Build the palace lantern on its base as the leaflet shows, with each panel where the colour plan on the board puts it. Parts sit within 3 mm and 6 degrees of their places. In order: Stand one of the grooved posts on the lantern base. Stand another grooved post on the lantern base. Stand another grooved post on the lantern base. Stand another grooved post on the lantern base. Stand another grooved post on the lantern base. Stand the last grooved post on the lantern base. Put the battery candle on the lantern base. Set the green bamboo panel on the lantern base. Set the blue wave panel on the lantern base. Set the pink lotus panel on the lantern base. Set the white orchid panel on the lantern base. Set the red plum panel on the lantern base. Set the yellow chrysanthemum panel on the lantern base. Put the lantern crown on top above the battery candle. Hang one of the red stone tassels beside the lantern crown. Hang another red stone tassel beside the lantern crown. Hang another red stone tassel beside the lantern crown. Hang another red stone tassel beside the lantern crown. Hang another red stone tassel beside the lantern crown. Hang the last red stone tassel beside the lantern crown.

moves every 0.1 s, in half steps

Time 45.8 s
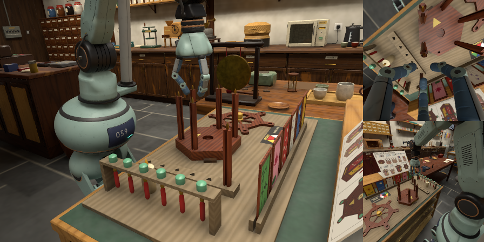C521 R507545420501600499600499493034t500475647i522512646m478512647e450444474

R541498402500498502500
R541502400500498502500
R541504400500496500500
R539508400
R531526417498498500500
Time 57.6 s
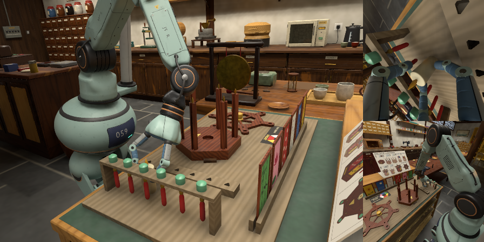C521 R473590390459583462591539488052t500466646i529517646m471517646e466466452

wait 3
Rt500511500i490494500m510494500
hold
Rt500511500i490494500m510494500
Rt500502500i497498499m504498499
Rt500504498i493496497m508496496
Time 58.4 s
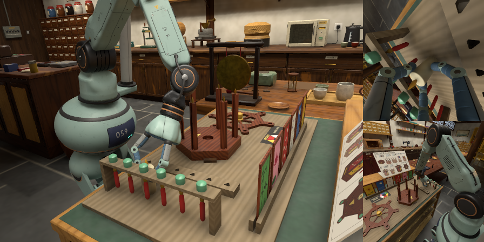C521 R473589390459583462591539488036t500474647i523513647m477513648e466466452

R500502500t500507496i490494495m511494494
R500498500
R500490500
R505486507i491496496m509494496
R512490519
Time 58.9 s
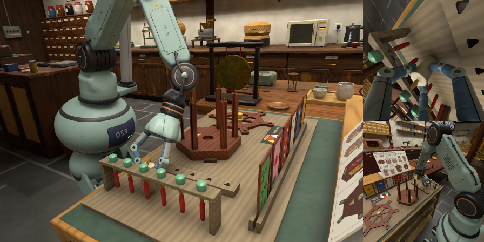C521 R473588391460583462591539488034t500475646i522511646m479513646e466465453

R516496524
R514500521
R509502514
hold
Ri492497497m508493496
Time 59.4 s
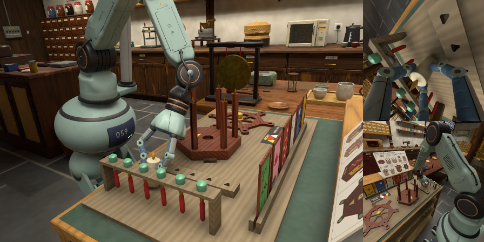C521 R476588395459583461591539488034t500475646i521511646m479513646e467464455

hold
hold
hold
hold
hold
R500500500504500499500
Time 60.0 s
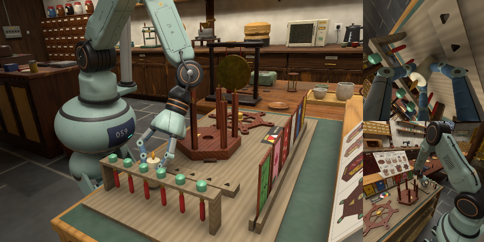C521 R476588395459583462591539488034t500475646i521512646m478512646e467465455

R498502500509500494500
R498504500510500490500
R498504500512500490500i492497497m508492496
R500504500510500492500
R500506500
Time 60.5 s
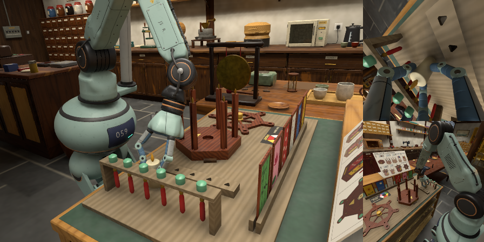C521 R476589395466589470594533491034t500475646i521512646m478512646e465463454

R500508500t500506498i494498498m507494497
R500508500t500504499i496499499m505495498
R500508500
R500500500t500506498i495498498m508495497
hold
